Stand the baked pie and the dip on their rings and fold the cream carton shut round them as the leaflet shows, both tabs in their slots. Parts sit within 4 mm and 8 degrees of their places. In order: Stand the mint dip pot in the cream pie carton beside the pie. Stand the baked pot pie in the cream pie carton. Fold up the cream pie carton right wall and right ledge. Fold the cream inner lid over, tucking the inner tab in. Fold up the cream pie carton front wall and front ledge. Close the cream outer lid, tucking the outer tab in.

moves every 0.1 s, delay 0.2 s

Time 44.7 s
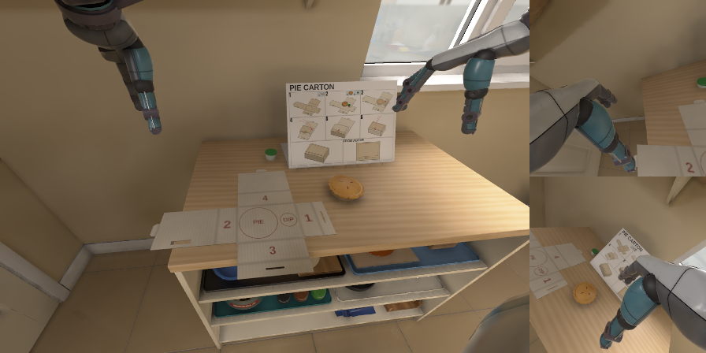C538 R593541358500600501451499587119t521486652i530630654m506630655e666563277 L443538351500600499549499413119t522514652i530370654m506370654e369508255 E470538

hold
R499500500 L499500500
R497500501 L497500499 B499500498
R494500503500499500500 L494500498500499500500 B499499496
R492500503 L492500497 B499499495
R490500505500499500500 L491500498500499500500 B498499494
R487501506500498500500 L488501498500498500500 B497498492
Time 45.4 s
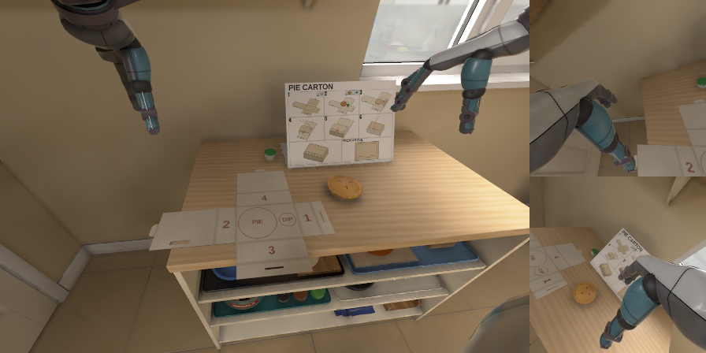C538 R592541359500600501450499587119t521486652i530630654m506630655e666562278 L441538351500600499549499413119t522514652i530370654m506370654e368508254 E470538

R485500506500498500500 L486500496500498500500 B497498490
R484500507500498500500 L484499495500498500500 B496498488
R480500508500497500500 L481500494500497500500 B496498487
R477500508500497501500 L479500493500497500500e492499486 B495497486
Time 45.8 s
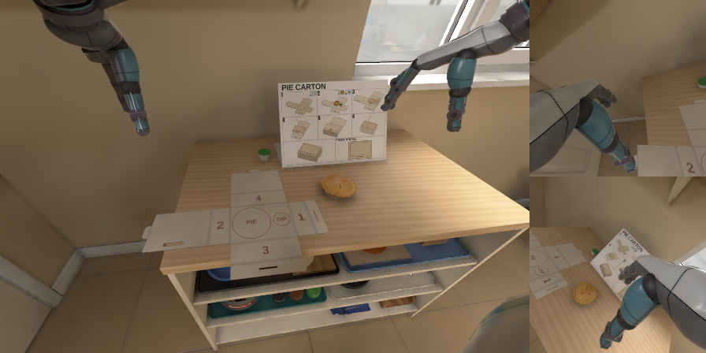C538 R586541362500600501448499586119t521486652i530630654m506630655e665558281 L436538349500600499551499414119t522514652i530370654m506370654e366510251 E470538

R475500509501497501500 L478500493500497500500 B495497484
R475500509501496500500 L477499492500496500500 B494497483
R473500510500496500500 L475500490500496500500 B494497482
R470500510500496500500 L473500490500496500500 B494496481
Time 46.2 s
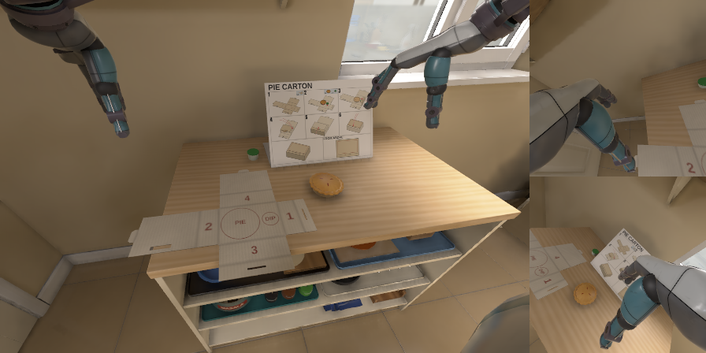C538 R576541366500600501444499583119t521486652i530630654m506630655e664552286 L427538346501600499555499417119t522514652i530370654m506370654e362510245 E470538

R467500510500496501500 L471500489500496500500e490502480 B494496479
R466501510500496501500 L471500489500496501500e490501479 B493496478
R466500510501496501500 L470500487500496501500e490502478 B493496478
R464500509501496500500 L469500485500495500500e490503477 B492496477
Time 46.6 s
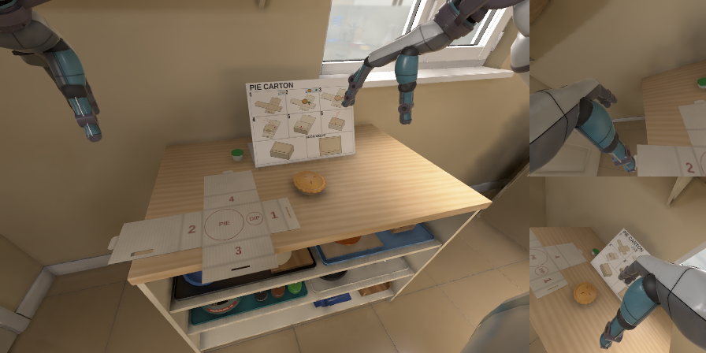C538 R563540370500600500439500580119t521486652i530630654m506630655e661543294 L415538342501600499560499420119t522514652i530370654m506370654e357511236 E470538

R463501508500495500500 L468500485500495500500e490504476 B492496477
R461500508500495501500 L468500485500495500500e491503476 B492495476
R461500508500495501500 L468500484499495500500 B493495476
R461500508501495501500 L468500483499495500500 B492495475
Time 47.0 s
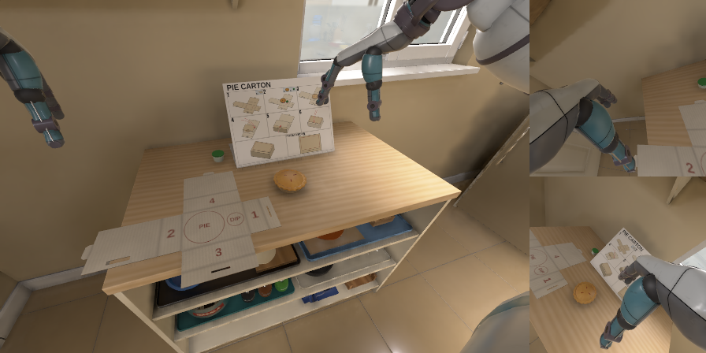C538 R547540374500600500434500575119t521486652i530630654m506630655e656532304 L402538336500600500566500425119t522514652i530370654m506370654e353513227 E470538

R460501507501495501500 L468500482500495500500 B492496475
R460500505500495500500 L468500481500495500500 B492496475
R460499504500495500500 L468500480500495501500e493504473 B492496475
R460500505500495501500 L469501480500495500500e494502472 B492495475
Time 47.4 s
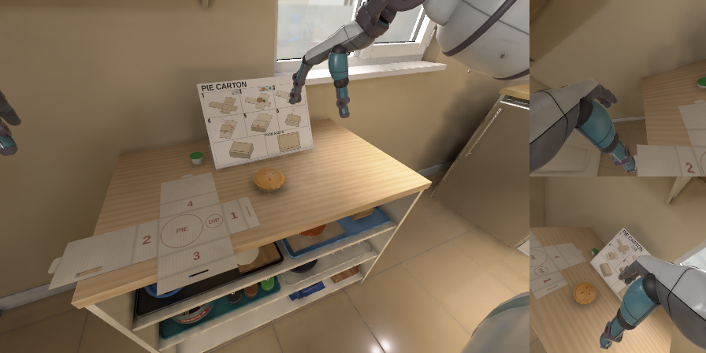C538 R530541378500600501429499570119t521486652i530630654m506630655e647521313 L388538329501600499571499430119t522514652i530370654m506370654e348516216 E470538

R461501504501495501500e476483520 L471500480500495500500e495503474 B492495476
R462500503501496501500e475485520 L472500481500495500500e496504475 B492495476
R462501502500496501500 L472500481500496500500 B492496477
R463500501500496501500 L473500480500496500500 B493496477
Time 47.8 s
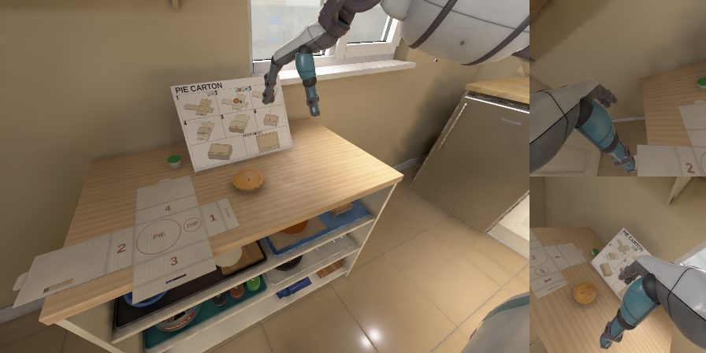C538 R513541380500600501424500565119t521486652i530630654m506630655e637513322 L375538321501600500576499435119t522514652i530370654m506370654e346518204 E470538

R464500501500496500500 L474500479500495501500 B493496478
R466500501500496500500 L475500481500496501500 B493496479
R468500500500496501500 L477500482499496500500 B494496480
R469500499501496501500 L479500482499496500500e499502480 B494497481
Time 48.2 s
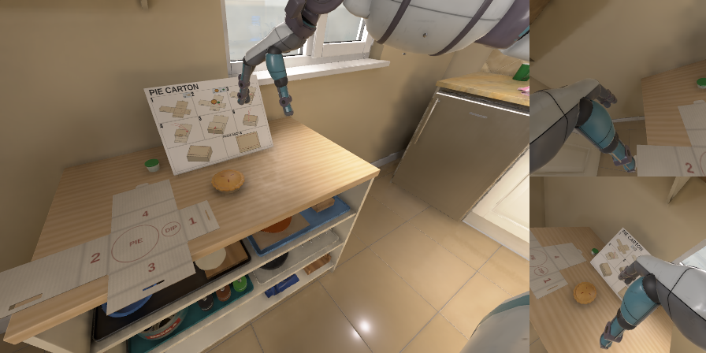C538 R497541381500600500420500560119t521486652i530630654m506630655e626506330 L363538312500600500580500440119t522514652i530370654m506370654e345520194 E470538

R470500499501496500500e478493512 L480500483500496500500e500500481 B494497482
R473501499500497500500 L481499483500497500500 B494497483
R475500498500497501500 L483500485500497500500 B495497484
R478500499500497501500 L486500487500497500500 B496497486
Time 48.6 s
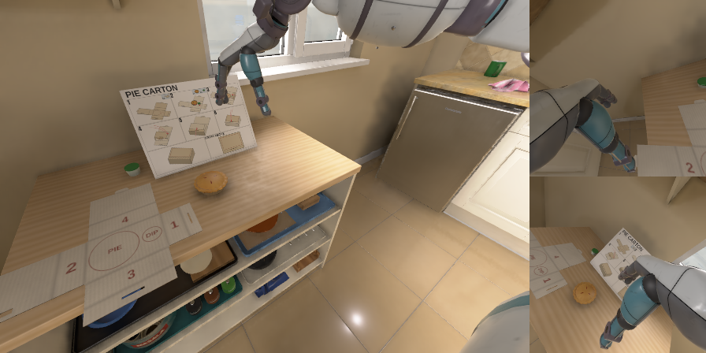C538 R483541380500600500416500555119t521486652i530630654m506630655e614502336 L353538304501600499584499445119t522514652i530370654m506370654e344521185 E470538

R480501499500497500500 L487501488500497500500 B496497488
R482501498 L488501489 B496498489
R485500498500498500500 L490500490500499500500 B497499490
R487499498 L492499491500498500500 B498499492
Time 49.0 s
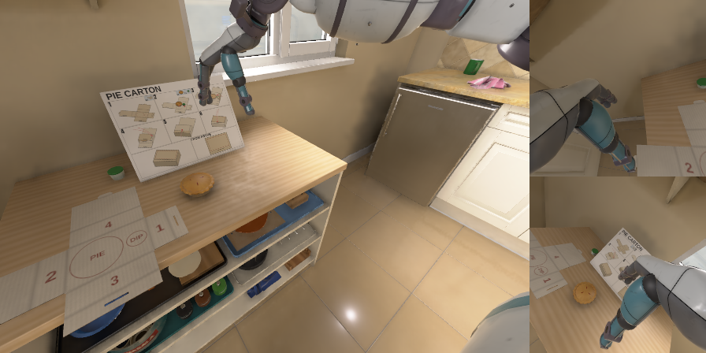C538 R475541380499600500414499551119t521486652i530630654m506630655e608499338 L348538299501600499586499448119t522514652i530370654m506370654e344523180 E470538

R490500499 L493500493 B498499494
R493500500500499500500 L495500496 B498499495
R496500500 L497500497
hold
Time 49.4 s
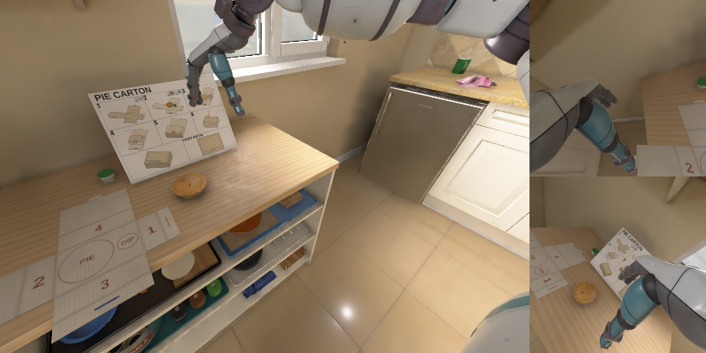C538 R470541379499600500413500550119t521486652i530630654m506630655e604498340 L344538296501600499587499450119t522514652i530370654m506370654e344524177 E470538

R499500500
hold
hold
hold
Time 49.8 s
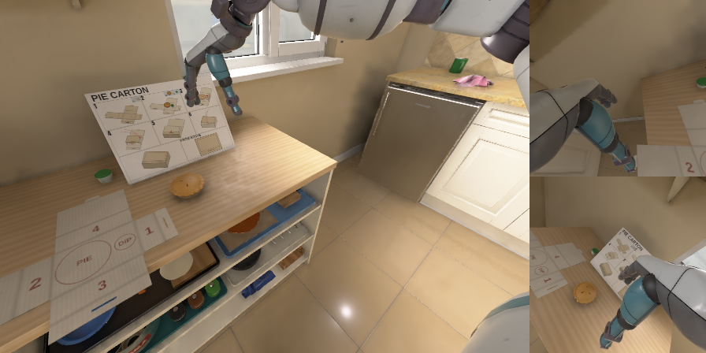C538 R469541379499600500413499550119t521486652i530630654m506630655e603498340 L344538296501600499586499450119t522514652i530370654m506370654e344524176 E470538

E501500
E515500
E542500
E576500
E608500
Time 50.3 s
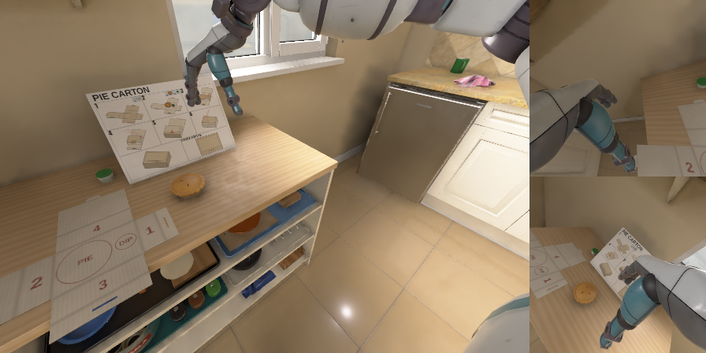C538 R473541380499600500415499552119t521486652i530630654m506630655e606498337 L346538300501600499585499447119t522514652i530370654m506370654e342524181 E472538

E629500
E637500
E630500
E609500
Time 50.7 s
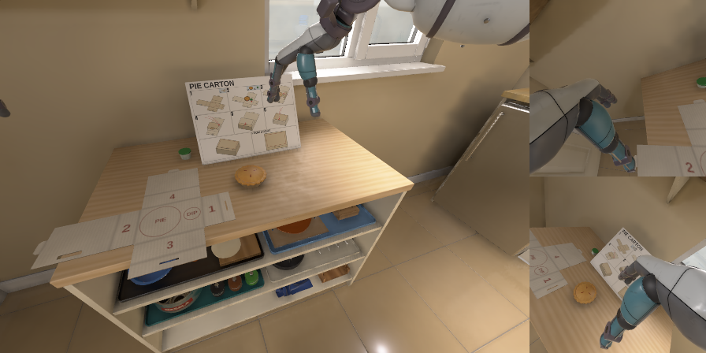C538 R541541377500600500446499584119t521486652i530630654m506630655e642498280 L392538360500600499554499416119t522514652i530370654m506370654e337524254 E497538

E575500
hold
hold
hold
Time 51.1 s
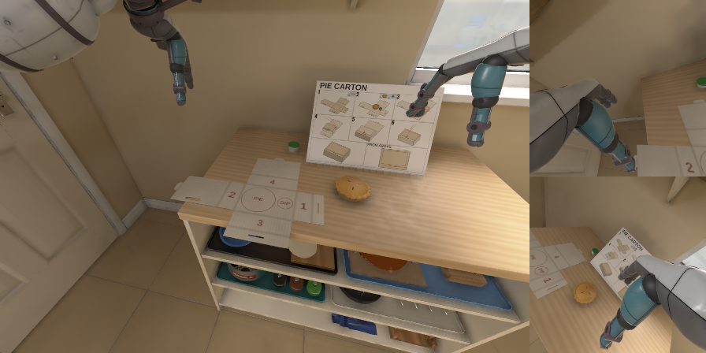C538 R601541344500600501487499599119t521486652i530630654m506630655e650498213 L458538393500600499512499401119t522514652i530370654m506370654e363524322 E523538

hold
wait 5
R501500499
R503500498500501500500
R504499497
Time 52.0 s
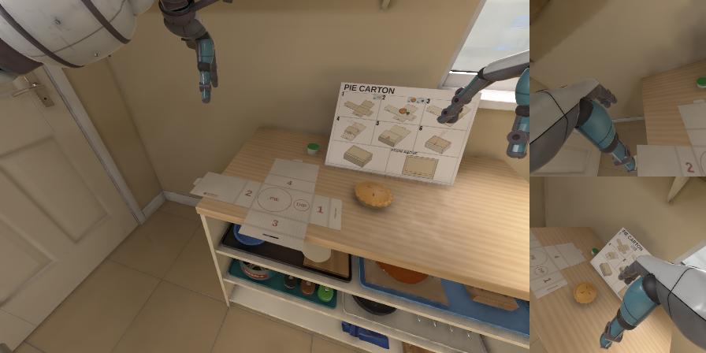C538 R604541340500600501491499600119t521486652i530630654m506630655e650498208 L464538395500600499508499400119t522514652i530370654m506370654e367524326 E525538

R504499496501501500500e500496492
R505499495501501500500e499494492
R506498494501502500500e500496491
R507498494501502500500e500497491
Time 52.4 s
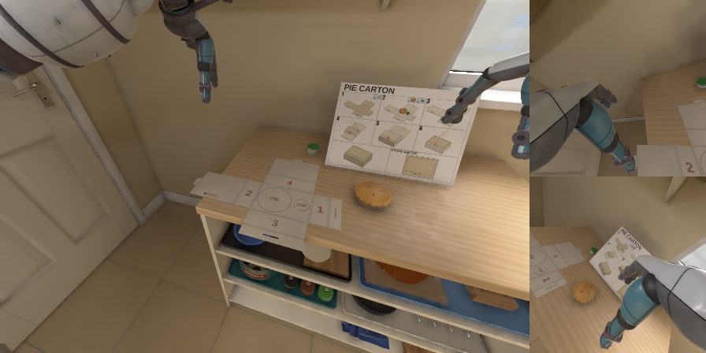C538 R606541339500600501492499600119t521486652i530630654m506630655e649497205 L464538395500600499508499400119t522514652i530370654m506370654e367524326 E525538

R508499493501502500500e500497489
R509499492501502500500e500497488
R510498491501503500500e500496487
R510498490501503500500e500496486
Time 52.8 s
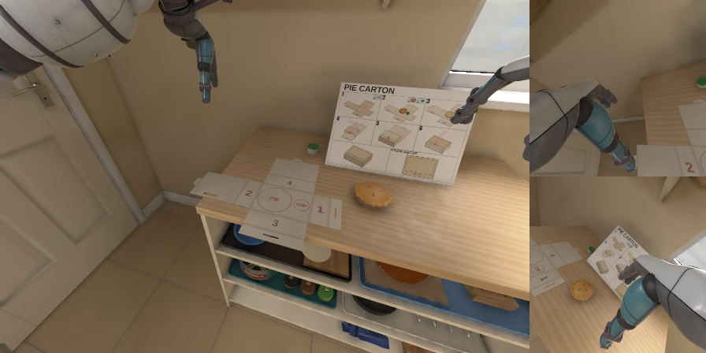C538 R609540336500600503495497600119t521486652i530630654m506630655e650495200 L464538395500600499508499400119t522514652i530370654m506370654e367524326 E525538

R510499489501503500500e500496484
R511499489502503500500e500497482
R512499488502503500500e500497481
R512499487502504501500e500498480
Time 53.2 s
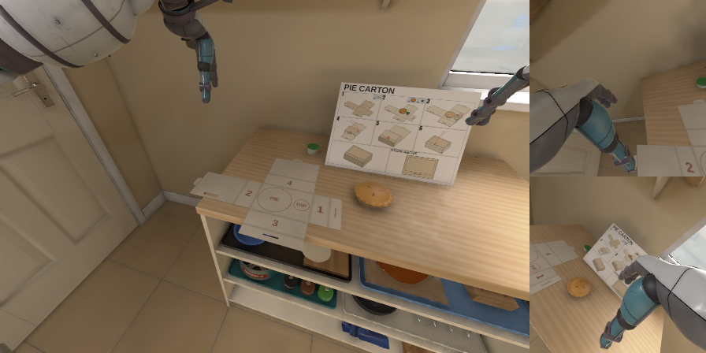C538 R614540332500600505500495600119t521486652i530630654m506630655e650494193 L464538395500600499508499400119t522514652i530370654m506370654e367524326 E525538

R512499486502504501500e499497479
R512500485502504502500e499499479
R511500485502504502500e500501478
R511501485502504502500e500502478
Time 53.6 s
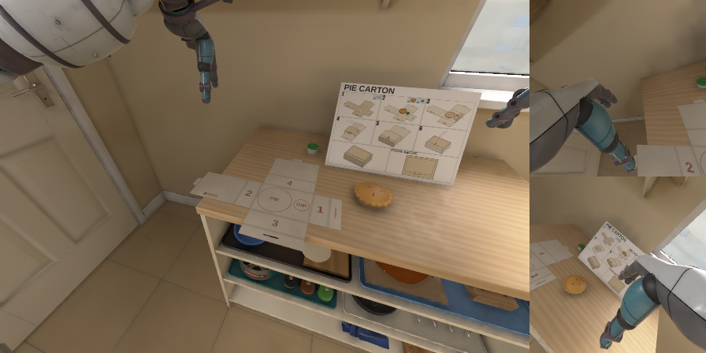C538 R619539326499600508505492600119t521486652i530630654m506630655e649493184 L464538395500600499508499400119t522514652i530370654m506370654e367524326 E525538

R511502484502503502500e499502477
R510502483503503503500e499504476
R509502483503504503500e499505476
R508503483503504504500e499506476
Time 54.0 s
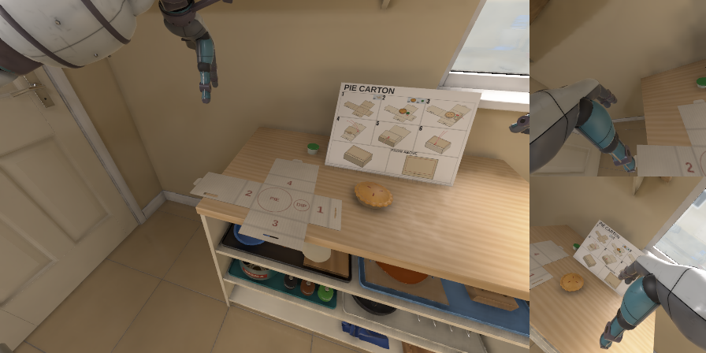C538 R623540320496599512511489599119t521486652i530630654m506630655e649495174 L464538395500600499508499400119t522514652i530370654m506370654e367524326 E525538

R506505484503503504500e499508477
R505505485503503505500e499510477
R503506485503503505500e499511477
R502506485504503505500e499512478
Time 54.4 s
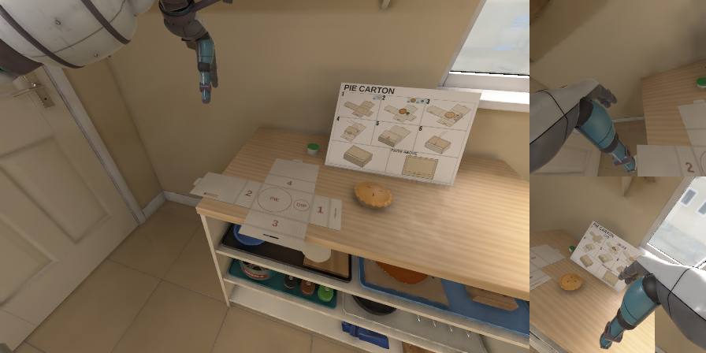C538 R626541313491598518517484597119t521486652i530630654m506630655e649498164 L464538395500600499508499400119t522514652i530370654m506370654e367524326 E525538

R499506485504503506500e499514478
R497507486504502507500e499516480
R495507488504501507500e499516482
R493507490504501507500e500518483
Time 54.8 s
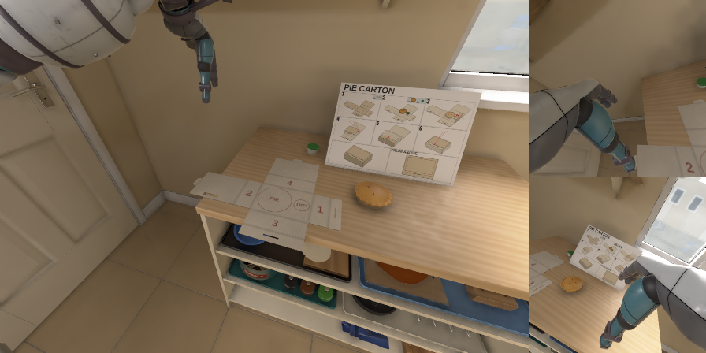C538 R626544307483596524522480595119t521486652i530630654m506630655e648505154 L464538395500600499508499400119t522514652i530370654m506370654e367524326 E525538

R490508491504501507500e501521485
R488508491504501508500e501523485
R485507493505500508500e500521487
R483507494505499509500e500522490
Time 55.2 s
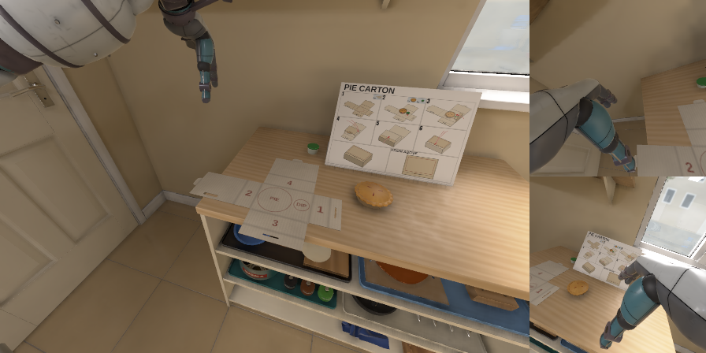C538 R622547303474592531526476593119t521486652i530630654m506630655e648514147 L464538395500600499508499400119t522514652i530370654m506370654e367524326 E525538

R480507496505498509500e501523492
R479506497505498509500e502526494
R479506498504498509500e502525498
R480506499504498508500e502526500
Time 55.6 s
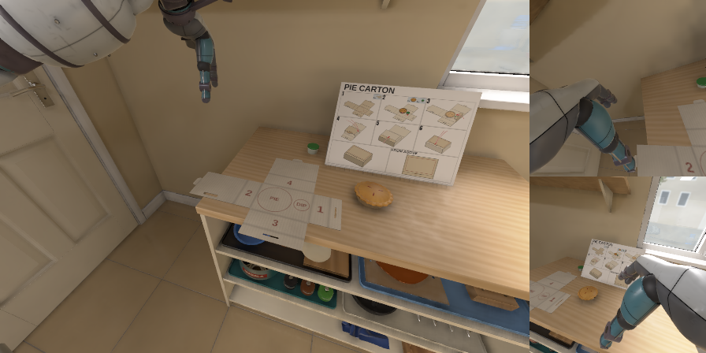C538 R614549301462585537528472592119t521486652i530630654m506630655e648524144 L464538395500600499508499400119t522514652i530370654m506370654e367524326 E525538

R482507501503498507500e503528502
R486507503502499507500
R490511505500499506500e505533509
R495512508500499504500e504538514
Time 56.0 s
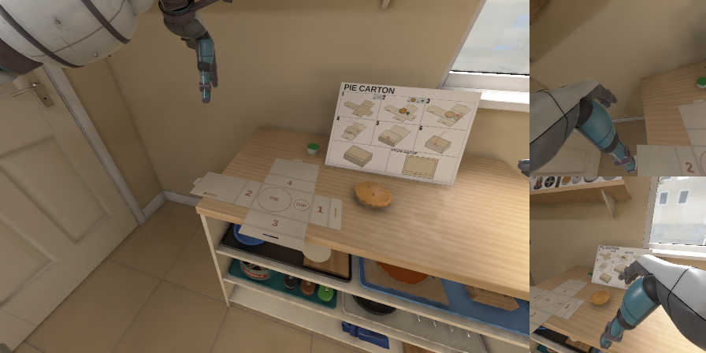C538 R605552301452578540529470591119t521486652i530630654m506630655e650534144 L464538395500600499508499400119t522514652i530370654m506370654e367524326 E525538

R498515513499500503500e505540520
R501520515497501502500e505534521
R503520517496501501500e504531525
R503519519495501499500e504530528
